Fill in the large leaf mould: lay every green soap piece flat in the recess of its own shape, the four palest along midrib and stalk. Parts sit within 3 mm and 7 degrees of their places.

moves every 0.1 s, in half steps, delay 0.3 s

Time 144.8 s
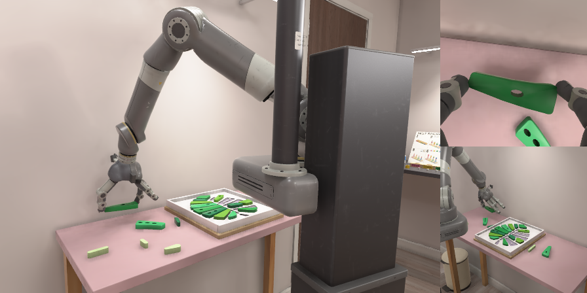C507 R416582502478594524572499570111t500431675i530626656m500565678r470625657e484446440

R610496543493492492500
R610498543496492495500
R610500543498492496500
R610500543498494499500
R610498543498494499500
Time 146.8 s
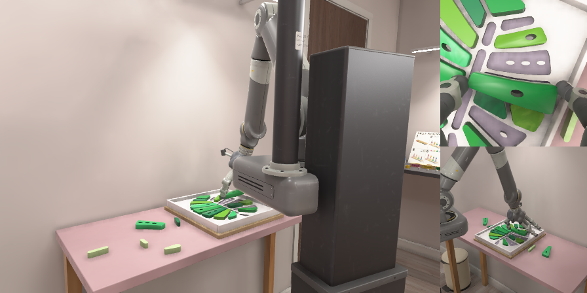C507 R518583541473594518553499585111t500431675i530626656m500565678r470625657e547428492

hold
hold
hold
hold
R499498502
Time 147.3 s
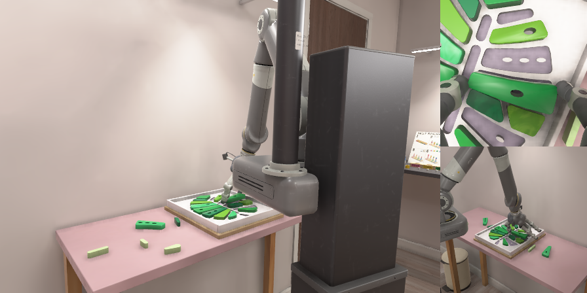C507 R519587542472594519552499585111t500431675i530626656m500565678r470625657e549430495

R499498502502498501500
hold
R501500498500500500500
hold
R500504500
R502510501498500499500
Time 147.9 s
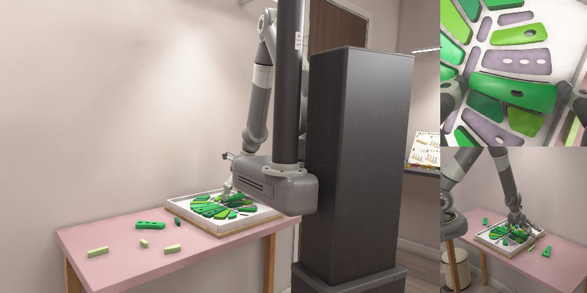C507 R519587542471594519552498586111t500431675i530626656m500565678r470625657e549430495

R502514501
R502514501
R500512500
R500508500
R502504501
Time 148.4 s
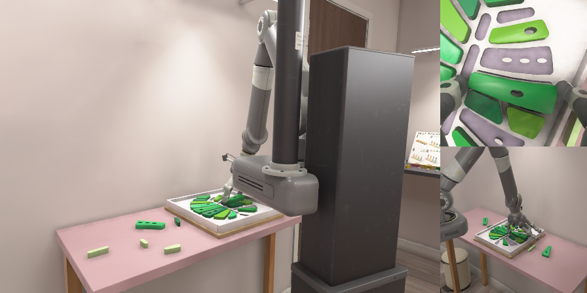C507 R519589542472594518552499586111t500431675i530626656m500565678r470625657e549431497

Rt500500501m500499500
Rt500501502
Rm500498501
Rt500503502m500496501
Rt500504502m500494502
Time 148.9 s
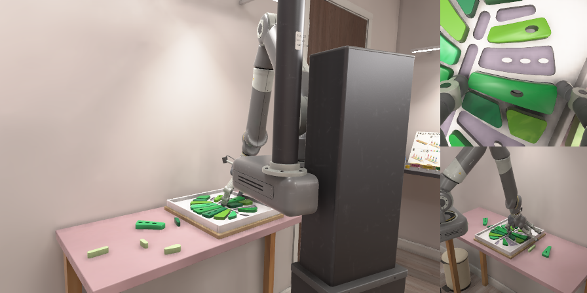C507 R519591542472594518552499586111t500431675i530626656m500565678r470625657e549432498

Rt500497501m500502501
R500504500t500495501m500505501
Rt500491499m500509499
Rt500487498m500512498
Rt500483495m500513496
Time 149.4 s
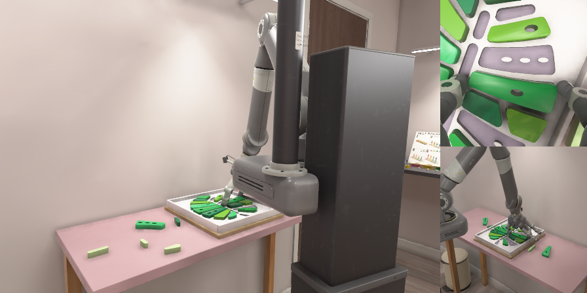C507 R519591542471594518552500585113t500430677i530626656m500566678r470625657e549432498

Rt500479494m500507497
Rt500476492
R497504498t500475491m500507497
Rt500483494
Rt500487496m500509499
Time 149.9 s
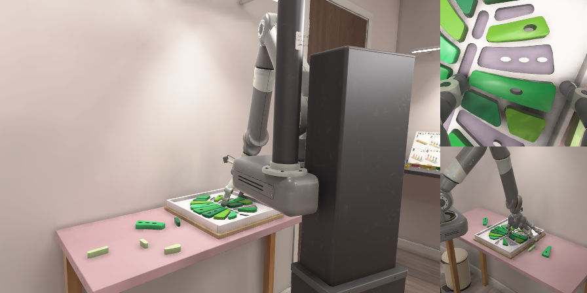C507 R520591542471594518552500585119t500428677i530626656m500570678r470625656e550432498

Rt500491498
Rt500495501m500508500
Rt500499502m500509499
Rt500501503m500509499
R497494500t500507500i500499501m500497500r500499500
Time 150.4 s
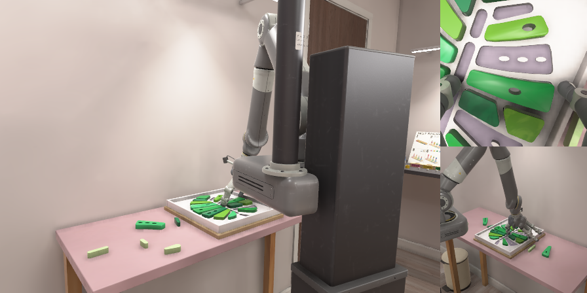C507 R520591542472594518552499586124t500420674i530626655m500568678r470625656e549433498

R500476503t500505499
R504458508501498498500
R510458510498490496500t500502499i500499501
R517466515496484492500t500502499
R532480531495470489500t500503500e458502489
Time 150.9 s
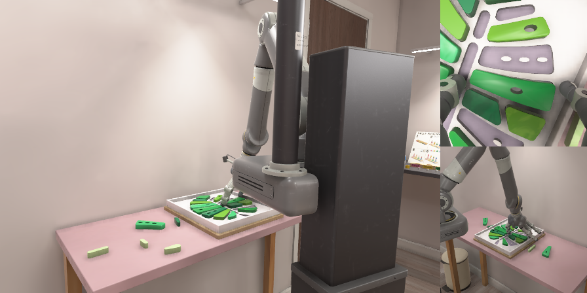C507 R519589542472594518552500586119t500427677i530626656m500569678r470622660e549431496

R553492549496450485500t500505501i500498501m500489501r500505496
R571500562495436486500t500502500i500500499m500499500r500505495
R581500572497426490500t500506501i500498502m500490501r500504497
R586500576500422497500t500500499i500502499m500505500r500505496
R586500576501422498500
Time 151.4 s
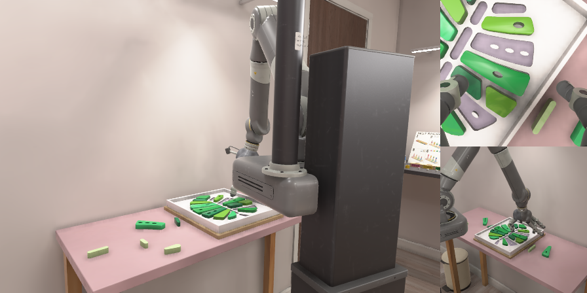C507 R527581549476597509528498596111t500430676i530624657m500565678r470620662e542429492

R581506572501426496500r500502498
R573516566502432494500m500503499r500502498
R557520551504446495500t500499500
R538518533504464495500
R518512516502482497500
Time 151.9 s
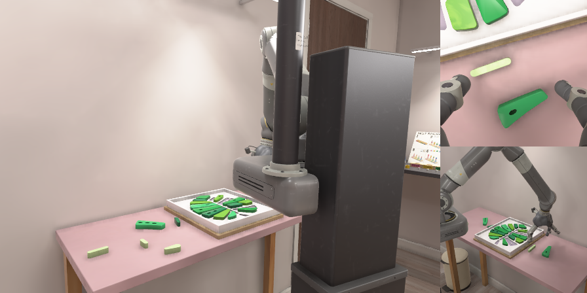C507 R550581569481598492457499590110t500432676i530625657m500565679r470623658e553441508

R504506505
R500502503503500500500
R500500500
hold
R500512500
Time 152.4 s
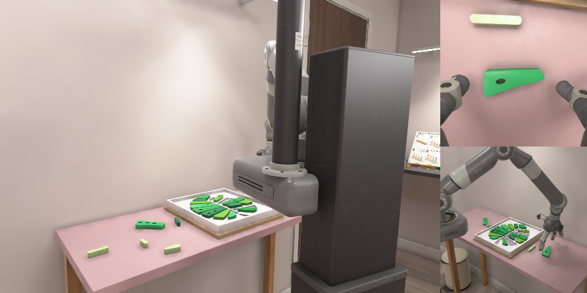C507 R559585577487598488431500573112t500431676i530625657m500566678r470623659e557449514

R500532500
R499544502
R499544502500502500500
R500536500
R500524500
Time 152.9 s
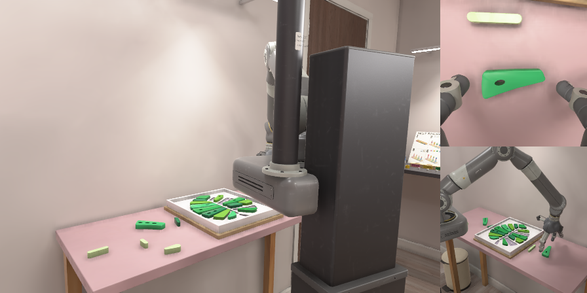C507 R559589577487599489431499573112t500431676i530625657m500566678r470623659e557451515

R500512500
R500504500
hold
hold
Rt500502500i500501499m500498500r500504496
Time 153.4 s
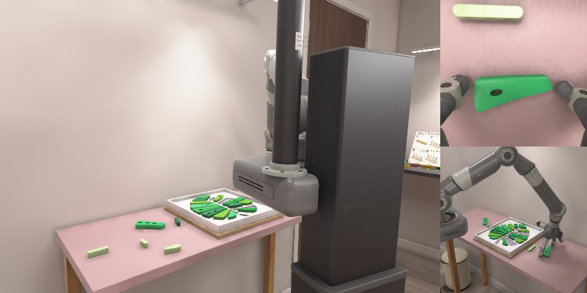C507 R559597577487599489432499573112t500431676i530625657m500566678r470623659e558456519

Rt500506500m500492500r500505495
Ri500501498
Ri500502498
Ri500503497
Ri500505495r500504496
Rt500502500i500504497m500498500
Rm500497501
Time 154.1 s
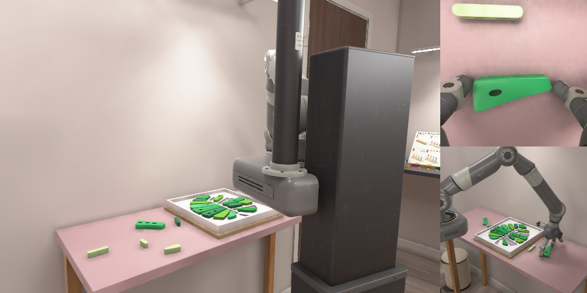C507 R559597577487599489432499573101t500435676i530624658m500560678r470624658e558456519

Ri500501499m500496501
Rt500503501m500495501
Rt500504501
hold
Rt500505501m500496500
Rm500495499
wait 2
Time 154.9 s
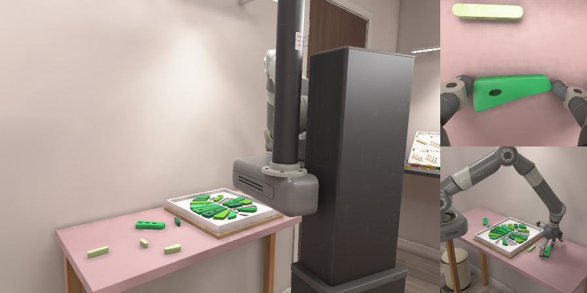C507 R559597577487599489432499573098t500437676i530627655m500559679r470625657e558456518

R500502500
hold
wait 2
R500488500
R500474500
R500450497503498500500e490468480
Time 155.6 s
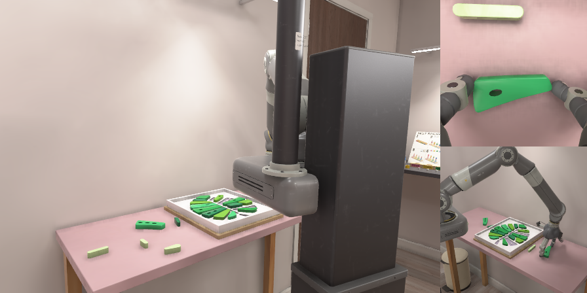C507 R559597577487599489432499573098t500438676i530627655m500559678r470625657e558456519

R495432489500494500500
R484422471500486500500
R472426450498474499500
R458454425498462499500
R449486408498452499500
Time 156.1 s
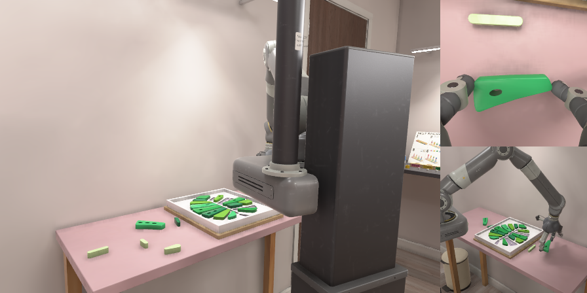C507 R559587576487599490431499572098t500438677i530627655m500559678r470625657e556449514

R445500400498448499500
R445500400498446499500
R443500399497446500500
R445502400497448500500
R450508406498452499500
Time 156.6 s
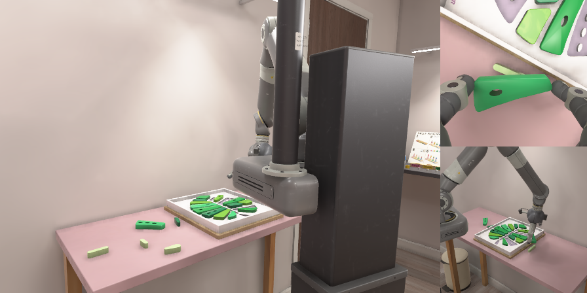C507 R548577555493599486409499541098t500438677i530627655m500559678r470625657e552434500

R454516417498458499500
R466534438498468499500
R480546463498480499500
R490538483
R498522496
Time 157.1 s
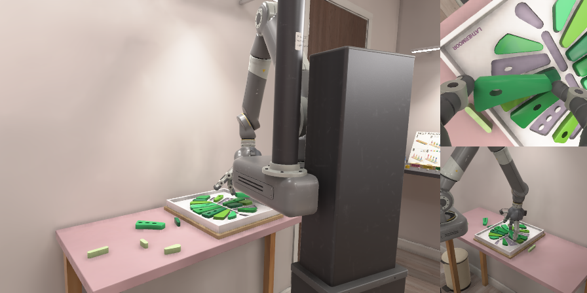C507 R533579529501599484400500494098t500438677i530627655m500559678r470625657e546427490

R500508500
hold
hold
hold
hold
